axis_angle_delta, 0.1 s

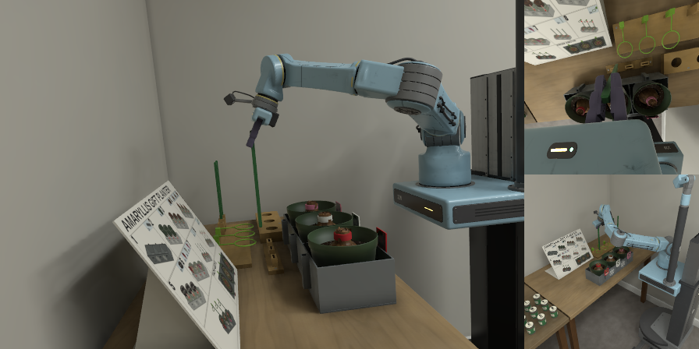R 661 141 341, 45 -1 -89, 1 -100 2, 8. Base. Camera 684 1058 369, -5 -99 -12, -99 6 -9

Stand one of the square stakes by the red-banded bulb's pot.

position: -2.2 4.8 0.3; rotation: 0.81 -0.06 0.58 0.9; gripper: 0.0
base: 0.0 0.0 0.0
